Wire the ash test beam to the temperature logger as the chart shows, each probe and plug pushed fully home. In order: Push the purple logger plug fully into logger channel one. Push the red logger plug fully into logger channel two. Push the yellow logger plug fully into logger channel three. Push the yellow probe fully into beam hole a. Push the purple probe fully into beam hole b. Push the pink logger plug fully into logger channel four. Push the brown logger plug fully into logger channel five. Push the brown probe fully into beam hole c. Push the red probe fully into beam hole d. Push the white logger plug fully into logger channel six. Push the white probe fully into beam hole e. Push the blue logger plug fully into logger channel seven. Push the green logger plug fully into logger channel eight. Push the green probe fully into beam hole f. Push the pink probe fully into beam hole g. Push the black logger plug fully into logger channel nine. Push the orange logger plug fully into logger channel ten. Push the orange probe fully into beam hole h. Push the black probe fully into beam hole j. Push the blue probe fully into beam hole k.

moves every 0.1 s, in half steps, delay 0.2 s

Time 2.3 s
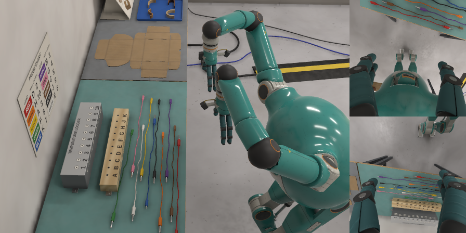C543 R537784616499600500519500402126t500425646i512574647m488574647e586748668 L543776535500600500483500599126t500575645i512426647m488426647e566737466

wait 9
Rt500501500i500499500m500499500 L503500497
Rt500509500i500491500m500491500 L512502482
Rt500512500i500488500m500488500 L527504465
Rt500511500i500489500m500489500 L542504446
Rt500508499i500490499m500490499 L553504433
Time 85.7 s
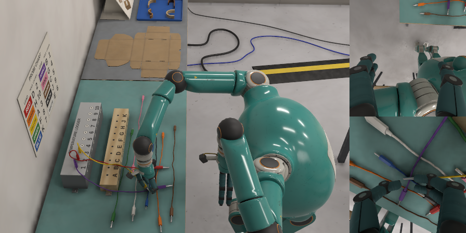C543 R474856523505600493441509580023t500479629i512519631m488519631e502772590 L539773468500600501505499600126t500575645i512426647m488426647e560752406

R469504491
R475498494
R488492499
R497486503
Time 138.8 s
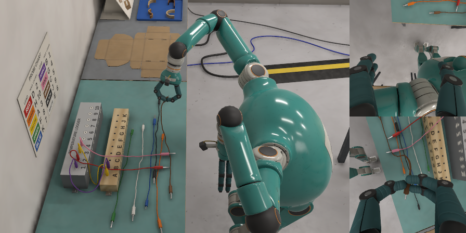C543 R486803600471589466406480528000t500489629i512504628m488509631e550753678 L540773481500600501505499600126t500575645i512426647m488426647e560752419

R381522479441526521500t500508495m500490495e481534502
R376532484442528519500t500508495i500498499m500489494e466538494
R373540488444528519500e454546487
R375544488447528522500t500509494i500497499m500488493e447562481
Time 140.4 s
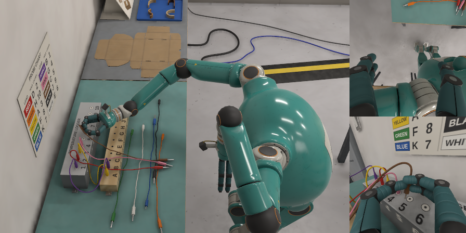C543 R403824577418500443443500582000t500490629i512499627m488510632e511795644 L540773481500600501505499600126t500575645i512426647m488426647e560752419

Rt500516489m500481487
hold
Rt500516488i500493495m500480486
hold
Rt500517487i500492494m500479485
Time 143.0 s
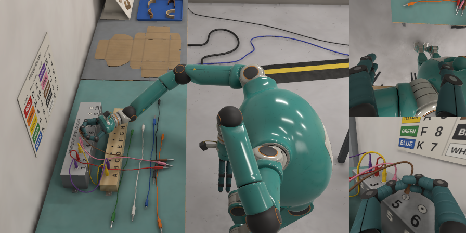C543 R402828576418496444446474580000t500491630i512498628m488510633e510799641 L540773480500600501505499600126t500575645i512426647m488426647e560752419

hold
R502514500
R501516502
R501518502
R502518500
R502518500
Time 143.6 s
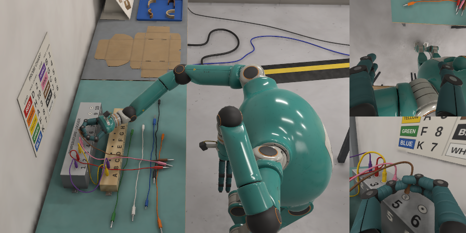C543 R402828576418496444446474580000t500492630i512498628m488510633e510799640 L540773480500600501505499600126t500575645i512426647m488426647e560752419

hold
hold
R502510500
R500500500
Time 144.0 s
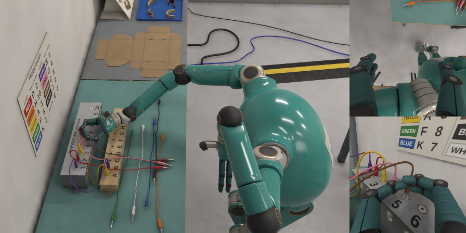C543 R402828576418496444446474580000t500492630i512498628m488510633e510799640 L540773480500600501505499600126t500575645i512426647m488426647e560752419

R498496500
R498492500e496488499
R495492497
R491496496
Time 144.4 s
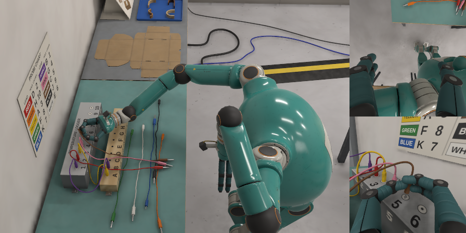C543 R402828576418497444446474580000t500492630i512498628m488510633e510798641 L540773481500600501505499600126t500575645i512426647m488426647e560752419

R493502496
R498506500
R500510500t500519486m500475481
R500510500
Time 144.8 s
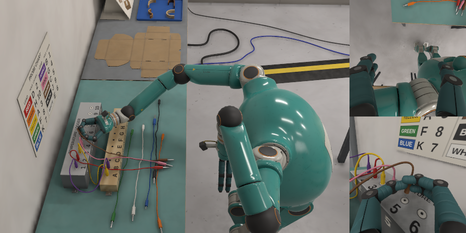C543 R400827575418497444446474580000t500492630i512498628m488510633e509798639 L540773480500600501505499600126t500575645i512426647m488426647e560752419

R500508498
hold
R500508500
hold
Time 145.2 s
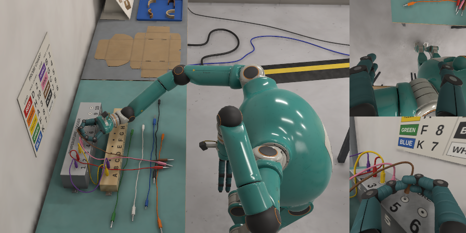C543 R400829575417497444446474580000t500492630i512498628m488510633e509798638 L540773481500600501505499600126t500575645i512426647m488426647e560752419

hold
hold
hold
R502506500
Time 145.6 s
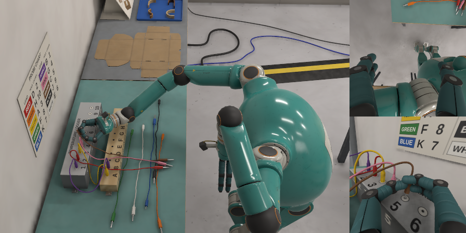C543 R400829575418497444446474580000t500492630i512498628m488510633e509798638 L540773481500600501505499600126t500575645i512426647m488426647e560752419

R504506501
R506508501
R508510502
R508512502
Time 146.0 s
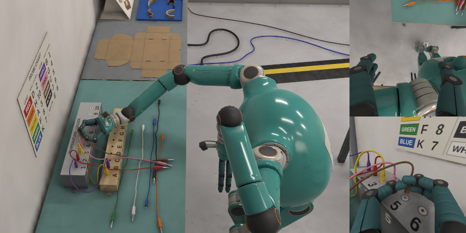C543 R401829576417496444446474580000t500492630i512498628m488510633e509798639 L540773481500600501505499600126t500575645i512426647m488426647e560752419

R506512501t500518487m500474480
R506514501
R506514501
R506514501
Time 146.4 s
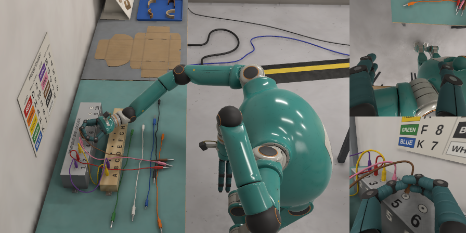C543 R402829576417496444446474580000t500492630i512498628m488510633e510799640 L540773481500600501505499600126t500575645i512426647m488426647e560752419

R506512501
R504512501
hold
hold
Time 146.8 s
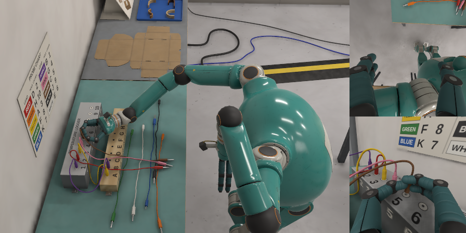C543 R402830576417496444446474580000t500492630i512498628m488510633e510799640 L540773480500600501505499600126t500575645i512426647m488426647e560752419

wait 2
R504516499
R502520499
R502524500
R504526501
R504530501
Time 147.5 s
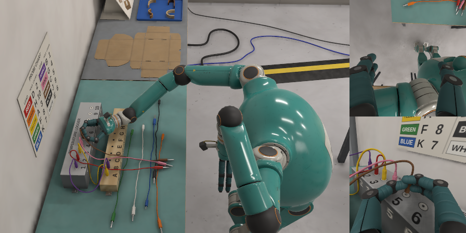C543 R402830576417495444447474580000t500492630i512498628m488510633e510800639 L540773481500600501505499600126t500575645i512426647m488426647e560752419

R502534500m500474479
R502536500
R504538501t500520483m500477485
R504538501503500495500
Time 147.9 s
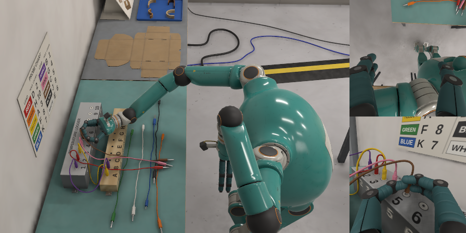C543 R402830576418494444447474581000t500492630i512498628m488510633e510800639 L541773481500600501505499600126t500575645i512426647m488426647e560752419

R504538501
Rt500520483i500489492m500475484
hold
hold
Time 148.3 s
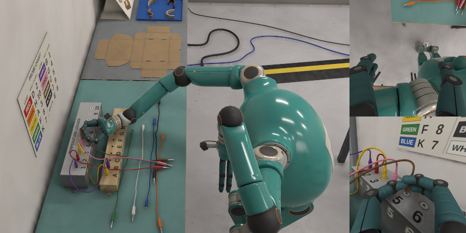C543 R402831576418494444447473580000t500493631i512498628m488511634e510801639 L541773480500600501505499600126t500575645i512426647m488426647e560752419

R499534504
R499534506
R498534508
R496536507
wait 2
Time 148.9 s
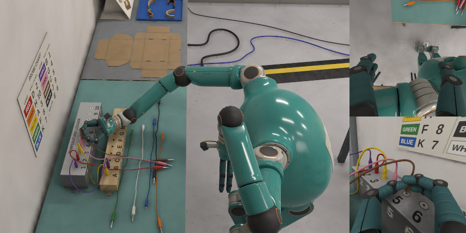C543 R402831576418494443447473580000t500492631i512498628m488511634e510800638 L541773480500600501505499600126t500575645i512426647m488426647e560752419

hold
R500534508
R502532509
R502534511
R501536513
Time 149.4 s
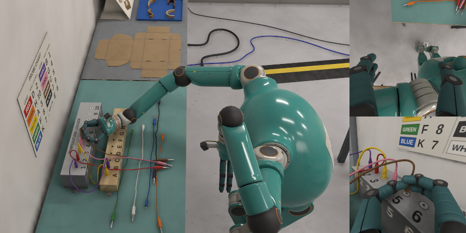C543 R402831576418494443447473580000t500492631i512498628m488511634e510800639 L541773480500600501505499600126t500575645i512426647m488426647e560752419

hold
hold
hold
R498534508
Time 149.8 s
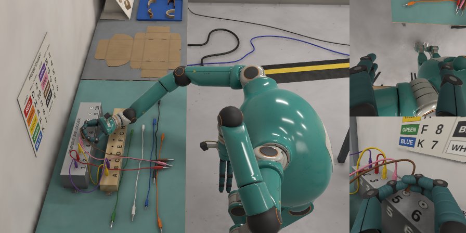C543 R402831576418494443447473580000t500492631i512498629m488511634e510800639 L541773480500600501505499600126t500575645i512426647m488426647e560752419

R497532505
hold
R496534509
hold
hold
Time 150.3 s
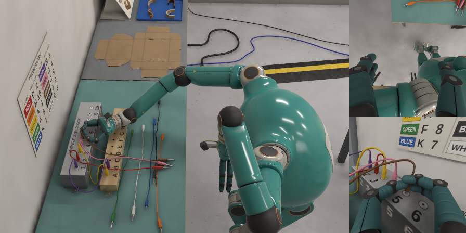C543 R402831576418494443447473580000t500492631i512498628m488511634e510800639 L541773480500600501505499600126t500575645i512426647m488426647e560752419

hold
R496526507
R497518503
R500512502
R500504500
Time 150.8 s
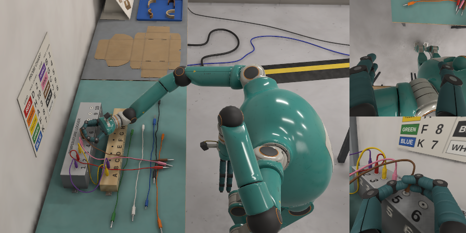C543 R402831576418495443446473580000t500492631i512498628m488511634e510800639 L541773480500600501505499600126t500575645i512426647m488426647e560752419

hold
R500504500t500521482i500489491m500474483
hold
hold
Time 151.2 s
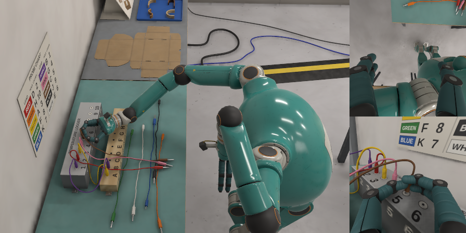C543 R402830576417497444446474580000t500492631i512497628m488511634e510800640 L540772481500600501505499600126t500575645i512426647m488426647e560752419

Rt500512492i500494496m500486493
Rt500500499i500499500m500499500
Rt500498500i500502500m500501500
Rt500497500i500503500m500503500
Rt500496500i500505500m500504499
Rt500493500i500513501m500506498
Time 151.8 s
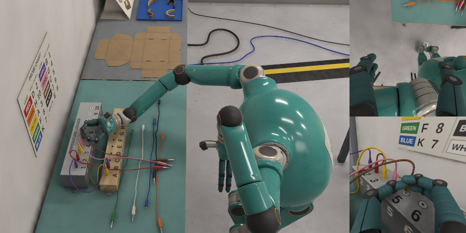C543 R402830576417497444446474580000t500491631i512498629m488512635e510799640 L540772481500600501505499600126t500575645i512426647m488426647e560752419

Rt500492500i500518501m500508497
Rt500494499i500522502m500504497
Rt500497499i500521504m500500498
Ri500520505
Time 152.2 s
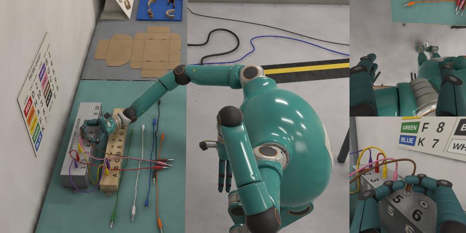C543 R403831576418497443446474580011t500484631i512506626m488519632e510800640 L540773480500600501505499600126t500575645i512426647m488426647e560752419

Ri500506503m500498500
Ri500496501
Ri500492500m500499500
hold
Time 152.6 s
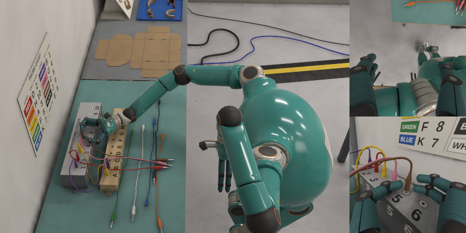C543 R402831576417497444446474580022t500482629i512524631m488518631e510800640 L540773481500600501505499600126t500575645i512426647m488426647e560752419

hold
hold
R500500500499500498500
R498498500493500494500
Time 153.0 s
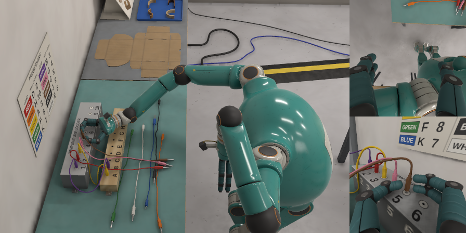C543 R402831576417497444446474580018t500482630i512517630m488517631e510800640 L540773481500600501505499600126t500575645i512426647m488426647e560752419

R498496500490500491500
R499498498486500488500
R499496498483500486500
R499496498483498484500
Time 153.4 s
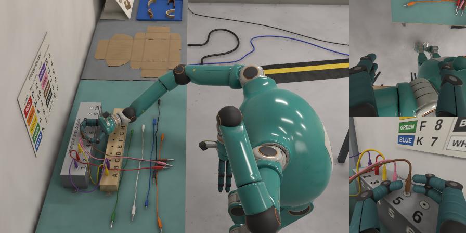C543 R402830576417498444445483582018t500482630i512517630m488517631e510799640 L540773481500600501505499600126t500575645i512426647m488426647e560752419

R498496500485498486500
R500496500488500489500
R500498500493500494500
R500498500497500497500
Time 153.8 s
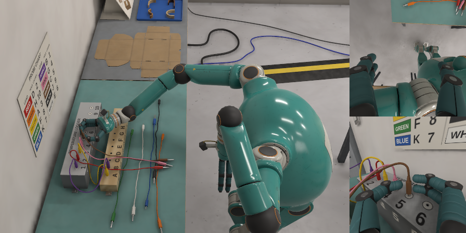C543 R402829576418500443443498582018t500482630i512517630m488517631e510798641 L540773481500600501505499600126t500575645i512426647m488426647e560752419

hold
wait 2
Rt500503500i500495500m500495500
hold
Rt500504500m500495500
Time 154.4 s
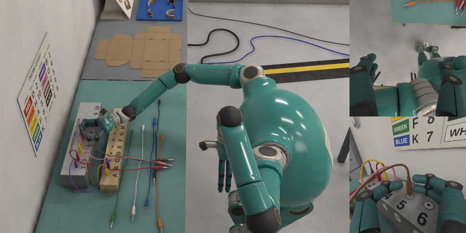C543 R402829576418500443443500582018t500482630i512517630m488517631e510798641 L540773481500600501505499600126t500575645i512426647m488426647e560752419

R500502500t500504500i500495500m500499500
Rt500504500i500495501
Rt500504500m500501500
Rt500501500i500495500
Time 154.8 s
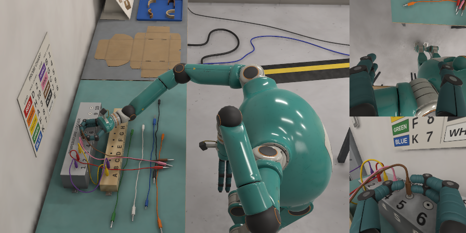C543 R402829576418500443443500582009t500486630i512511630m488513631e510798641 L540773481500600501505499600126t500575645i512426647m488426647e560752419

Rt500507495i500494496m500492496
Rt500514489i500487491m500485492
Rt500520484i500483488m500481489
Rt500518487i500484490m500483491
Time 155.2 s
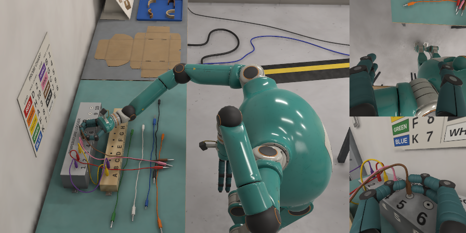C543 R402829576418500443443500582005t500489629i512508631m488512630e510798641 L540773481500600501505499600126t500575645i512426647m488426647e560752419

Ri500485490m500484491
Ri500484489m500483490
Rt500518487i500483489
Rt500519486m500482489
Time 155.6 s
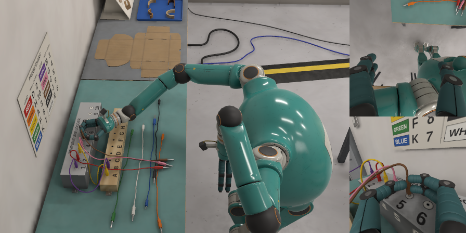C543 R402829576418500443443500582003t500490629i512508631m488511630e510798641 L540773481500600501505499600126t500575645i512426647m488426647e560752419

hold
hold
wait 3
R499506498
R499512498
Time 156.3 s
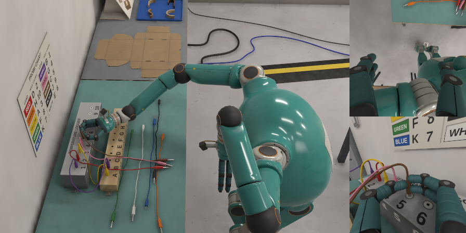C543 R402829576418500443443500582002t500490629i512508631m488511631e510798641 L540773481500600501505499600126t500575645i512426647m488426647e560752419

R500518498
R500524498
R500528498
R500532498
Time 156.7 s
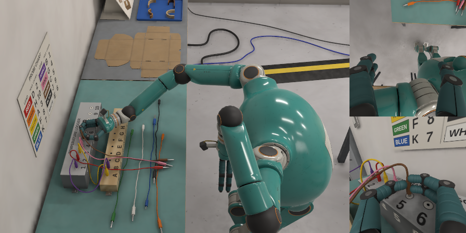C543 R401829576418499443443500582002t500490629i512508631m488511630e510798640 L540773481500600501505499600126t500575645i512426647m488426647e560752419

R500534498
R502534499
hold
R500534498
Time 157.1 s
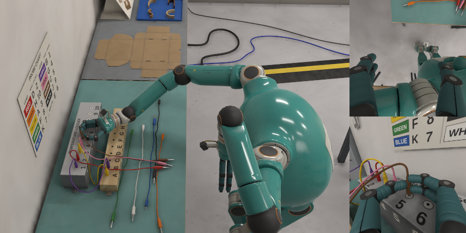C543 R401830576418498443443500582002t500490629i512509631m488511630e510799639 L541773481500600501505499600126t500575645i512426647m488426647e560752419

hold
hold
R502532499
R504532501
R505534503
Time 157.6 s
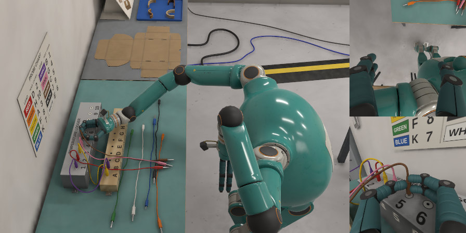C543 R401830576418498443443500582002t500490629i512509631m488511630e510799639 L541773481500600501505499600126t500575645i512426647m488426647e560752419

R505536503
hold
Ri500482488m500482489
hold
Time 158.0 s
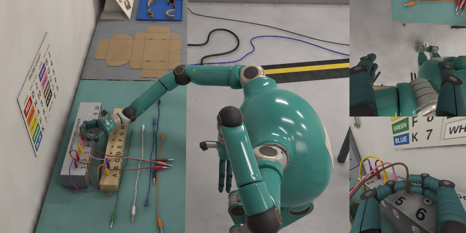C543 R402831576418498443443500582002t500490629i512509631m488511631e510800640 L540773480500600501505499600126t500575645i512426647m488426647e560752419

hold
R502528500
R500530498
R504530501
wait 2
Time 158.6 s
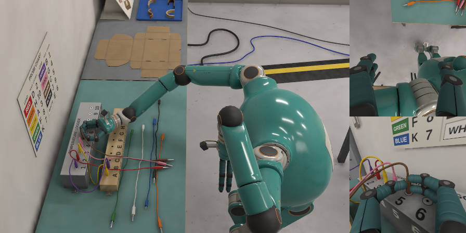C543 R402831576418498443443500582002t500490629i512509631m488511631e510800640 L541773481500600501505499600126t500575645i512426647m488426647e560752419

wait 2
R502520500t500517487i500484489m500484490
R502512500t500507494i500494495m500493495
R502506500t500494500i500506498m500504498
R502502500t500490501i500511500m500509500
